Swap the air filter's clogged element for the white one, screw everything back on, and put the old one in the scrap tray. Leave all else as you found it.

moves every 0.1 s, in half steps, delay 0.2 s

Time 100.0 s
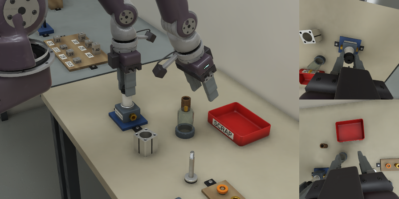C530 R537644505532592523558500418053e489530472 L485658532500600500454500589032e442546520

hold
hold
L496496501500494498500
L496498501500458498500
L498498500498416500500
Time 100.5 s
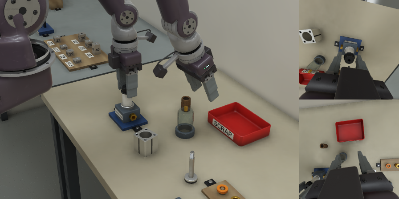C530 R537644505532592523558500418053e489530472 L485658532500600500453500588046e442547520

L498498500498398500500
L498498500498396500500
L496498499498398500500
L496498499498396500500
L496498499498396500500
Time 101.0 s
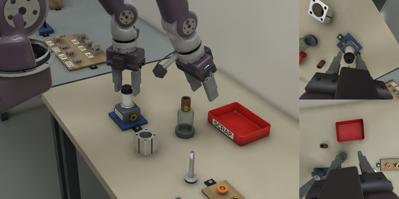C530 R537644505532592523558500418053e489530472 L485658532500600500407500537046e442546520

L498498500498394500500
L498498500498394500500
L498498500500396500500
L496498499500394500500
L496498499498396500500
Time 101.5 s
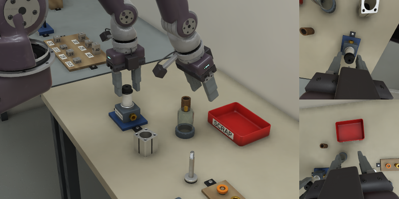C530 R537644505532592523558500418053e489530472 L485658532500600500418500443046e442546520

L496498499498398500500
L498498502498398498500
L498498500498394498500
L498498500498396500500
L498498500498396500500
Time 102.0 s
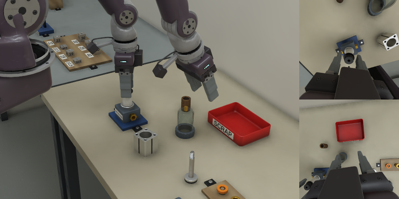C530 R537644505532592523558500418053e489530472 L485658532500600500502500400046e442546520

L496498499498396500500
L496498499498396500500
L496498499498404498500
L498498502498438498500
L498498502500478500500
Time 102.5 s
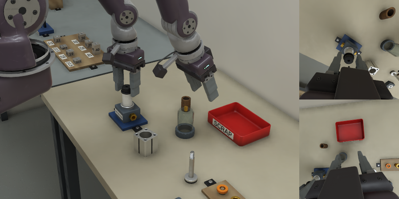C530 R537644505532592523558500418053e489530472 L485658532500600500584500446046e442546520

L498498500
L496498497500500500460
L496498499500500500460
L498498500500502500463
hold
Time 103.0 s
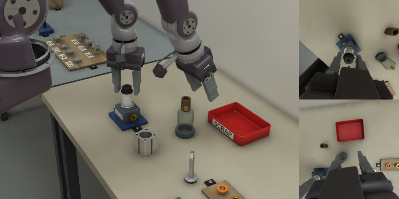C530 R537644505532592523558500418053e489530472 L485658532500600500596500471038e442546520

L498498500500506498500
L498498500500540498500
L498498500500578500500
L498498500502594500500
L498498500502598500500
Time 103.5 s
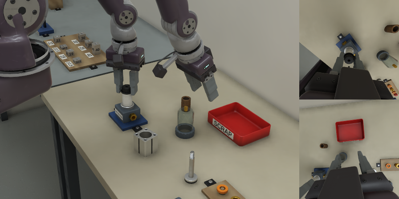C530 R537644505532592523558500418053e489530472 L485658532500600500591500459033e442546520

L498498500502596500500
L498498500502596500500
L498498500504598501500
L498498502504598501500
L498498502504598501500
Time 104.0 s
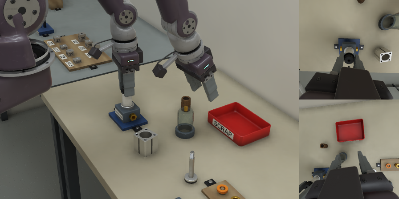C530 R537644506532592523558500418053e489530472 L485658532500600499524499403033e442546520

L498498502504598499500
L498498502504598499500
L498500502504598499500
L500500502502596498500
L500500502502598498500
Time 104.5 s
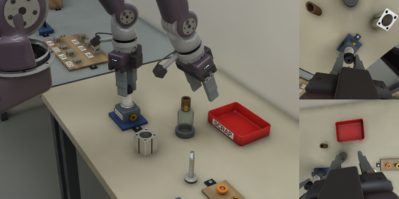C530 R537644505532592523558500418053e489530472 L485658532499600499437499422033e442547520

L500500502502598498500
L500500500502592498500
R498498500 L500498500502558498500
L498498500500522498500
hold
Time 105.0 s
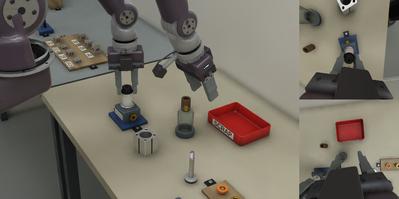C530 R537644505532592523558500418053e489530472 L484658532499600500400499499033e442547520

hold
R493502503498498502503 L498498500500504498518
R489506506494498507506
R481512512491496512500
R474520517486494519506e502508511 Le505496503
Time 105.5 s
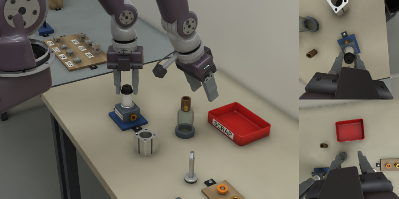C530 R537644506532592522558500419055e489530472 L485658532500600500400500507050e442547520

R469528522481492525500 L498490500
R464530525478490526503 L496478499
R466528524481490525500 L496456501500498500500
R472522519483492521500 L489442506500494500500
R477514512488494516500 L470446516500478498500
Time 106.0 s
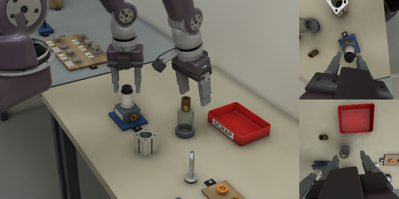C530 R531650510513599510563499422068e491537479 L485656532500600500400500509050e442544520

R486506507494496509500 L449458528501458496504
R491502504497498504500 L428470540499440496500
L416478550499428494506
L411484555500420492500
L409484554498418491506
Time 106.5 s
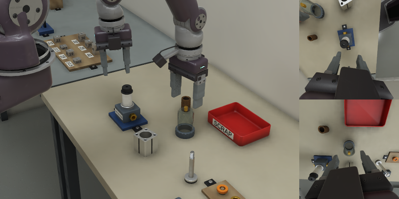C530 R526654513500600500567500426068e493543484 L475644538503600501402503479050e435529523

L409484552497418493500
L414484551499422494500
L427488544499432494500
L444490533499446496500
L461492522498462498500
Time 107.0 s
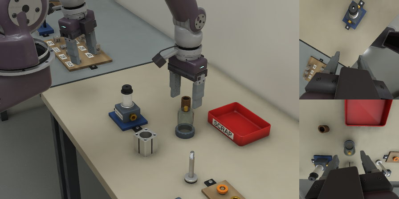C530 R526655514500600500567500426068e493543484 L452640552509599505443509419058e422519533

L474496515500478498500
L486498507500490500500
L494498501500496500500
hold
hold
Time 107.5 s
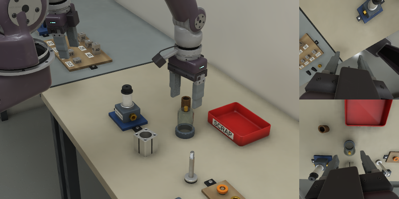C530 R526654514500600500567500426068e493543484 L443639557510599507471510405058e416516537

R498508498
R498520498500500500496
R500540500
R500556500500502500493
R500564498
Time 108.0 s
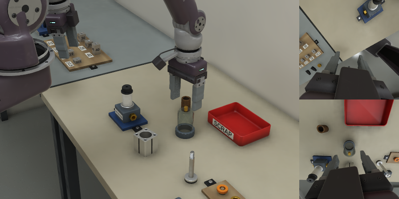C530 R526657513500600500567500426068e493545485 L443639557510599507471510405058e416516537

R501560496
R498546498
R498528498
R498512498
hold
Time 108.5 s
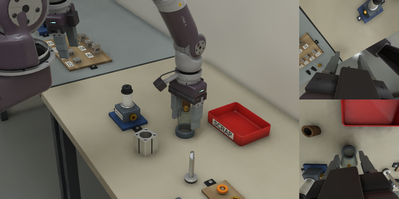C530 R527672513500600499566500425061e495559486 L443639557510599507471510405058e416516537

hold
R498498500500500498460
R498498500500500500460
R498498500500500500460
R498498500500500500490
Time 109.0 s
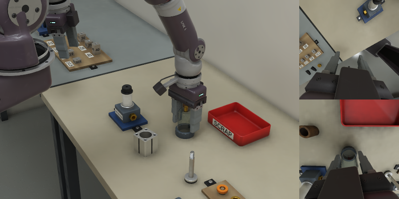C530 R527674513500600500566500425044e495560486 L443639557510599507471510405058e416516537

R498498500500500500490
R498498498500500500490
hold
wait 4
R498488500500498500500
R498476500500492500500
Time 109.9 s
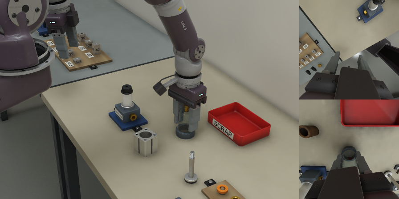C530 R527674513500600500566500425044e495560486 L443639557510599507471510405058e416516537

R496462499500470500500
R494450501500444500500
R485440505500420500500
R473438511500406500500
R467440513500400500500
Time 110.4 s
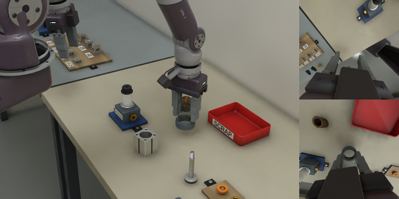C530 R526665514500600500586500448044e494553486 L443639557510599507471510405058e416516537

R462442516498400500500
R460446516498400500500
R459448518500398500500
R455454519500396502500
R453462519498398500500
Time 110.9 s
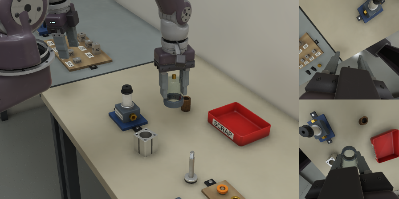C530 R517650518501600500592499538044e488538487 L443639557510599507471510405058e416516537

R453472521500400500500
R450478524500398500500
R446486523500398500500
R444492523500398500500
R442498525500398502500
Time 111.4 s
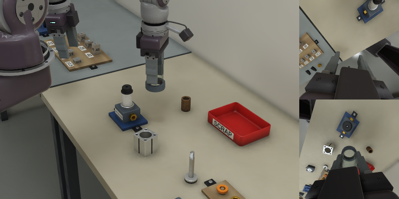C530 R504642524501600500521500598044e479530489 L443639557510599507471510405058e416516537

R444502525500402502500
R448502524500410500500
R455500519502422500500
R467500511502444500500
R480500506500468500500
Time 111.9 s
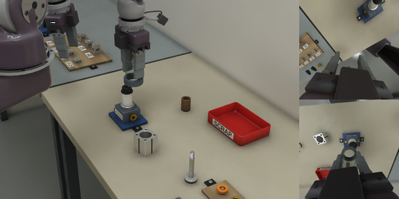C530 R490642530501600499436501577044e471529494 L442639557510599507471510405058e416516537

R491498502500484500500
R498498500
hold
R498498498
hold
hold
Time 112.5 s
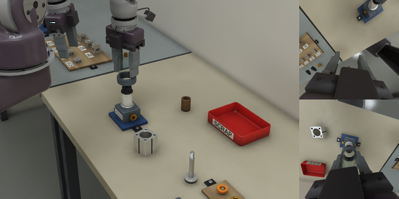C530 R486642532501600500421500561044e468529495 L443639557510599507471510405058e416516537

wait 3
R500498498
hold
hold
R498498498
hold
R498500498
R498506498
R498516498
R499528496
R500538498
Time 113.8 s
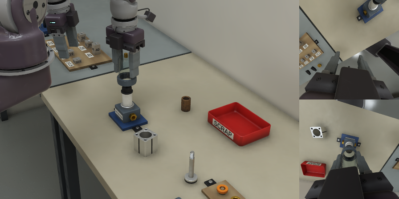C530 R486643532501600500421500561044e468529495 L442639557510599507471510405058e416516537

R500544498
R498544498
R498542498
R498536498
R498526498
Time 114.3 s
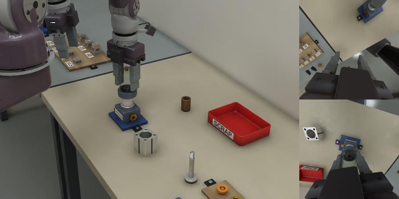C530 R487654532500600500421500561044e470538498 L443639557510599507471510405058e416516537

R498518498
R500512500
R498510498
R501506496
hold
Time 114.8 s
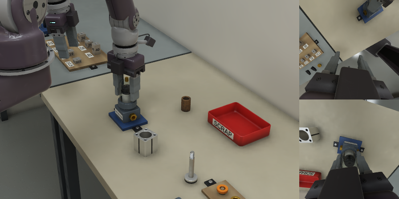C530 R486661532500600500421500561045e470544500 L442639557510599507471510405058e416516537

hold
R500506498500544500500e499512496 Le502500500
R500506498500588500500
R501506496500604500500
R501506496500604500500
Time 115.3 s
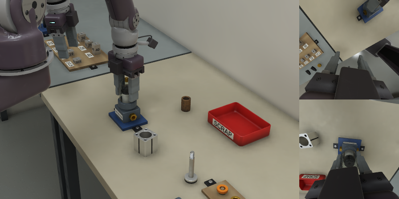C530 R486661532500600500436500577044e470544499 L442639557510599507471510405058e417516537

R501506496500604500500
R501506496500606500500
R501506496502606500500
R501506496502604500500
R501506496502604500500
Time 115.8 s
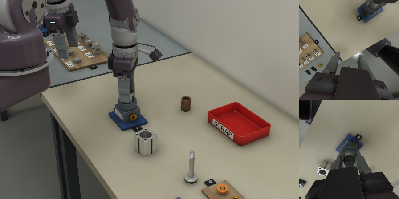C530 R486661532500600500527500596044e470544499 L442639557510599507471510405058e417516537

R501506496502606500500
R501506496502606500500
R501506496502604500500
R501506496502604500500
R501506496502606500500
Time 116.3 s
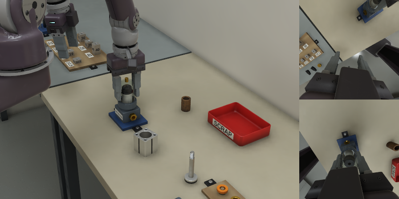C530 R486661532500600499595500531044e470544499 L442639557510599507471510405058e417516537

R501506496502608500500
R501506496502606500500
R501506496502604498500
R499506496502604498500e497510495 Le502500500
R499506496500604498500
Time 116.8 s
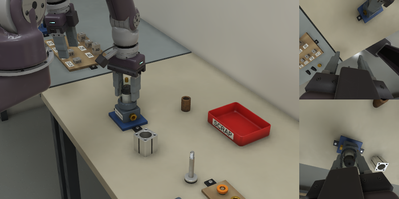C530 R486661532500600499579500439044e471544500 L442639557510599507471510405058e417516537

R499506496500604500500
R499506496500606498500
R499506496500608498500
R499506496500606500500
R499506496500606500500
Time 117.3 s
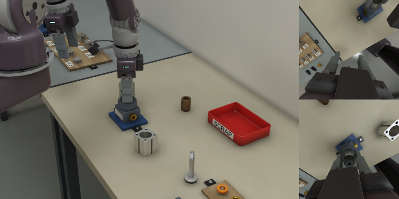C530 R487662532500600500494500400044e470545499 L442639557510599507471510405058e417516537

R499506496500606500500
R499506496500604500500
R498506498500604500500
R500506498500606500500
R500506498500606500500
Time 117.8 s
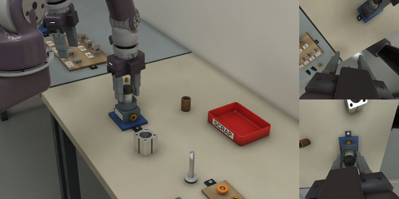C530 R486662532500600500414500449044e471545499 L442639557510599507471510405058e417516537

R500506498500598500500
R500506498500564500500
hold
hold
hold
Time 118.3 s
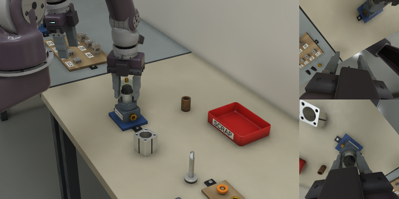C530 R486662532500600500403500523044e471545499 L442639557510599507471510405058e417516537

R500506498500500500513
hold
hold
R500500498
R497498495500476500500
R496496497500432500500
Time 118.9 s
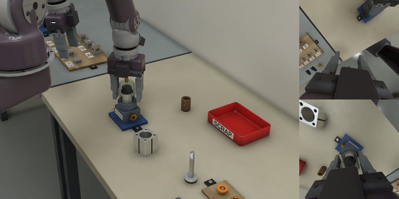C530 R487663532500600500403500523057e471545499 L443639558510599507471510405058e417516537

R498496500500400498500
R500498498500390500500
R500498498500390500500
R498498498500388500500
R498498498500388500500e497504495 Le502502500
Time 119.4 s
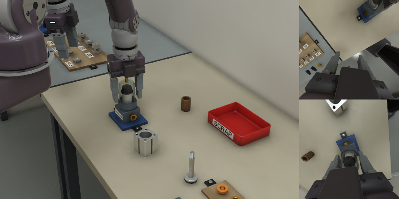C530 R487663532500600500408500460057e471545500 L442639557510599507471510405058e417516537

R498498498500388500500
R498498500500390500500
R498498498500388500500
R498498498500388500500
R500498498500390500500
